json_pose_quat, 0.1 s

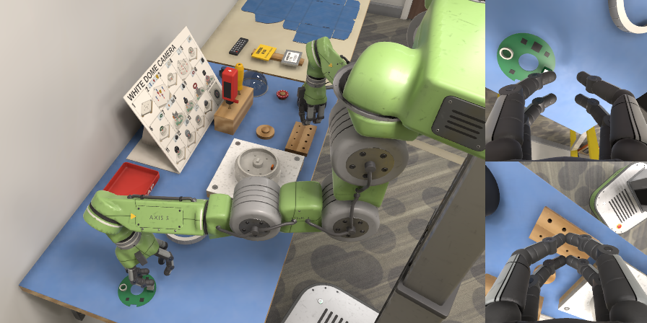R 397 -313 91, 0 1 -100, -77 64 1, 0, tips 18 -7 146, 18 6 146, -18 6 146, -18 -7 146. L 436 385 71, -21 -17 -96, -40 -89 24, 27, tips 19 22 146, 18 -22 147, -18 -22 146, -18 22 147. Base. Camera -39 723 1042, 38 -57 -72, -82 -57 2
{"right": {"position": [0.397, -0.313, 0.091], "rotation": [0.000, 0.425, -0.905, -0.004], "gripper": 0.000, "thumb": [0.018, -0.007, 0.146], "index": [0.018, 0.006, 0.146], "middle": [-0.018, 0.006, 0.146], "ring": [-0.018, -0.007, 0.146]}, "left": {"position": [0.436, 0.385, 0.071], "rotation": [0.104, 0.967, -0.215, -0.084], "gripper": 0.027, "thumb": [0.019, 0.022, 0.146], "index": [0.018, -0.022, 0.147], "middle": [-0.018, -0.022, 0.146], "ring": [-0.018, 0.022, 0.147]}, "base": [0.000, 0.000, 0.000]}

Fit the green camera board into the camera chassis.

{"right": {"thumb": [0.018, -0.004, 0.144], "index": [0.018, 0.003, 0.145], "middle": [-0.018, 0.003, 0.145], "ring": [-0.018, -0.004, 0.145]}, "left": {"position": [0.433, 0.388, 0.070], "rotation": [0.079, 0.992, -0.081, -0.063], "ring": [-0.018, 0.022, 0.146]}}
